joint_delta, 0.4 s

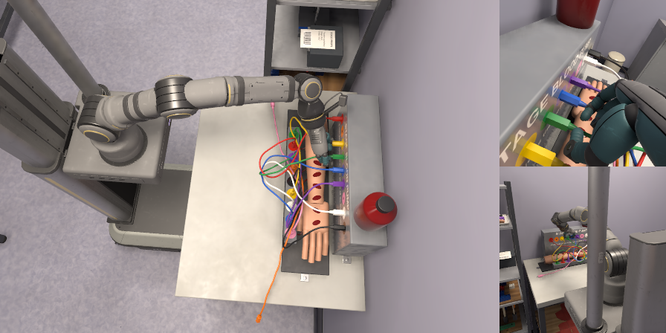R joints 4 52 25 57 116 -70 -44, 674 -20 988, 47 3 -88, -7 -99 -7, 6, tips 15 26 90, 15 53 91, 6 37 62. Torso joints 552. Base. Camera 489 -413 1901, -3 35 -94, 100 8 -1

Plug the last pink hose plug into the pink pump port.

R520259526835441693482501t500500500i500500500m500500499 T501 B500500500
